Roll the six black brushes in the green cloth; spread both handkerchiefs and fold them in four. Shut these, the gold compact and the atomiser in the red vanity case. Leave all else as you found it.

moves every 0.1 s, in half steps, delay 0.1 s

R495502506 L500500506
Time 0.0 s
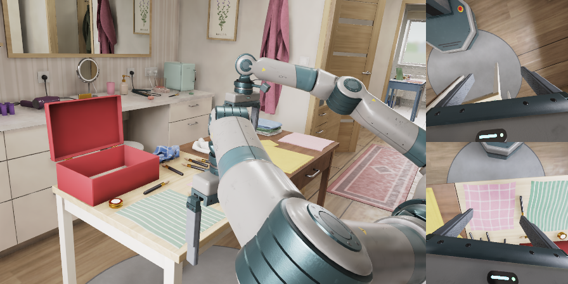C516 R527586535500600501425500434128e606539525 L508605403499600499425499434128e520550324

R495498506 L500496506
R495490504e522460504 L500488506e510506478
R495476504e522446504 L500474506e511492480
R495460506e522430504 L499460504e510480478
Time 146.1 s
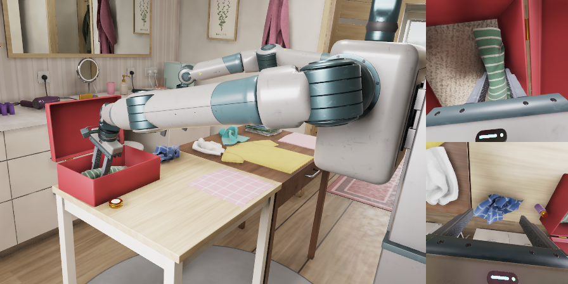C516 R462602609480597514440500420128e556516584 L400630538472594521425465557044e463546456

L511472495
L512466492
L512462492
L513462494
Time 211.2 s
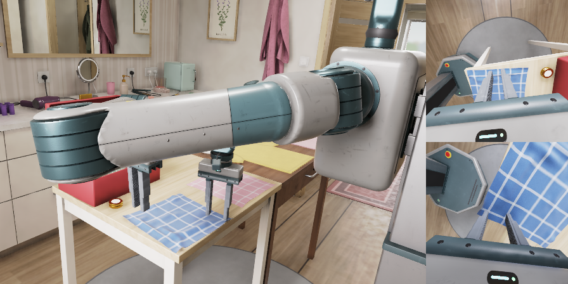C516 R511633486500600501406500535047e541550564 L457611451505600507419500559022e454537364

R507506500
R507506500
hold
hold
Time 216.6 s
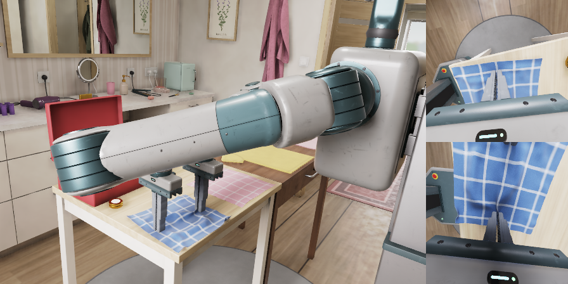C516 R497633494500600500424500565004e542551565 L468633461500600500424500565004e452551382

R499508503500500500495
hold
hold
L499506503
hold
L499508503
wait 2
L498498501
L497492499501498502530
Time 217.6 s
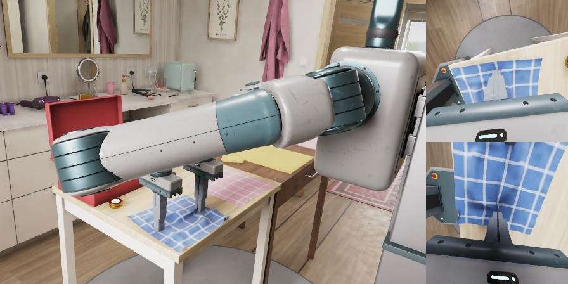C516 R496633494500600500424499565001e542551565 L468633461500600500424500565000e452551382

hold
hold
hold
hold
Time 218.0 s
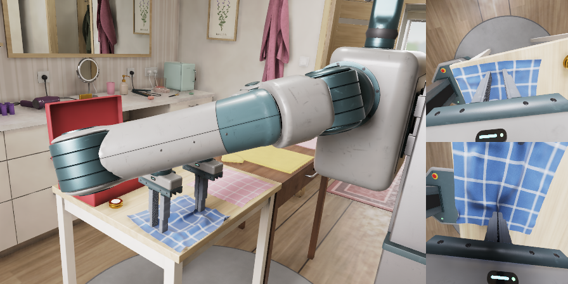C516 R496633494500600500424500565001e542551565 L468632461499600500423499564030e452550381

hold
L497506502499502498500
L496510500
L496510500
hold
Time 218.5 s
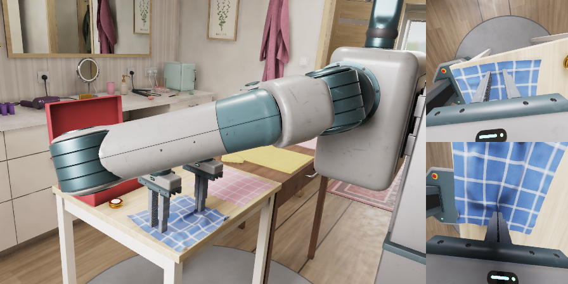C516 R496633494500600500424500565001e542551565 L468632461500600500424500565030e452550381

hold
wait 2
L498506501
L498508501
L499510503
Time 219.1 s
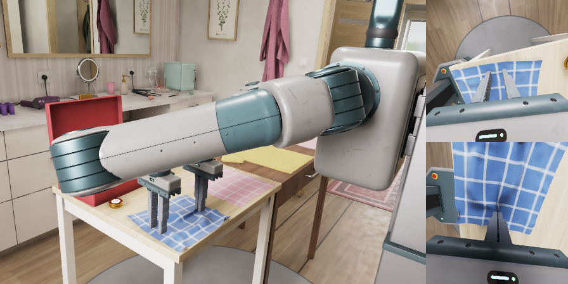C516 R496633494500600500424500565001e542551565 L467633460500600500424500565030e452550381

L499512503
hold
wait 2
L499510503500500500494
hold
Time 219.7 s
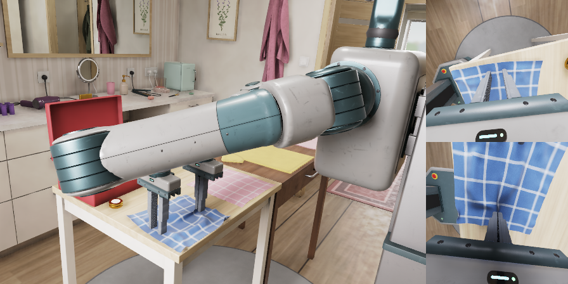C516 R496633494500600500424499565001e542551565 L467633460500600500424500565030e452551381

L499508503
hold
L499510503500500500497
hold
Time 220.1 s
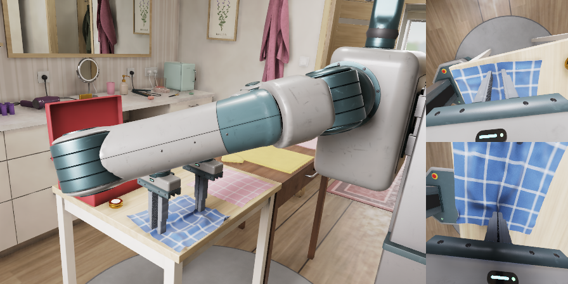C516 R496633494500600500424499565001e542551565 L467633460500600500424500565022e452551381

L499508503500500500495
hold
L499510503500500500495
hold
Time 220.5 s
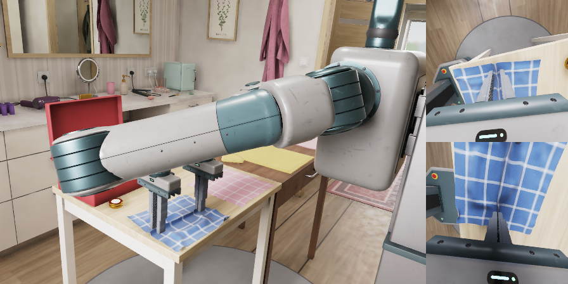C516 R496633494500600500424499565001e542551565 L467633461500600500424500565013e452551381

L498510501500500500494
L498508501500500500494
L498510501500500500495
hold
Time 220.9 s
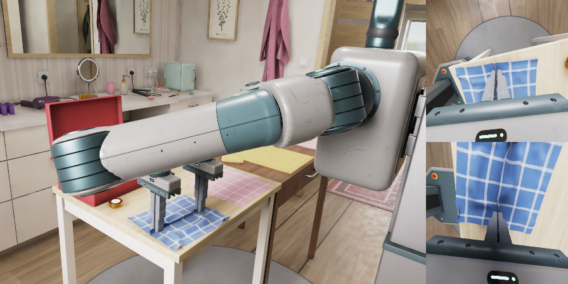C516 R496633494500600500424499565001e542551565 L467633461500600500424500565003e452551381

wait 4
L499508503
hold
hold
R500500504 L501500502
R502490503 L501490502
R502476503 L503476501
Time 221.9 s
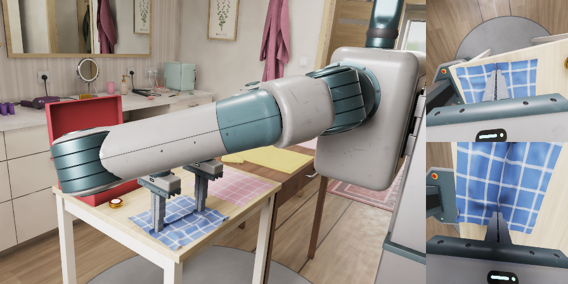C516 R497633494500600501424499565001e542551565 L467633461500600500424500565002e452551381

R502462503 L503460501
R503454505497498499500 L506454501500498500500
R503450505 L506452501
R505450504 L507452500
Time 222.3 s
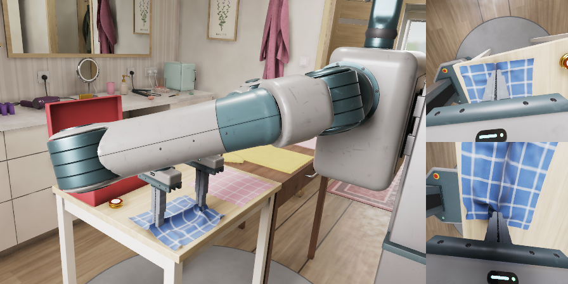C516 R497627494500600500424500565001e542547566 L468628460500600500424500565002e451548380

R507452503500498500500 L510452501499498498500
R508454502 L512452500
R511454502500496500500 L515454497500496500500
R513454501 L519456497500496500500
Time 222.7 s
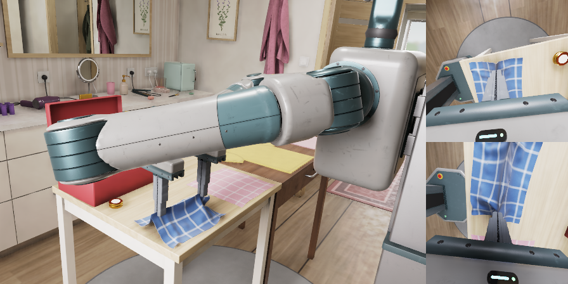C516 R498618495500600500423500564001e543542568 L469619460500600500423500564002e451545380

R517456501499496498500 L521456496500496500500
R517456501499496498500 L524458497499496498500
R518458503500496500500 L524458497499496498500
R520458501500496500500 L524458497499496498500
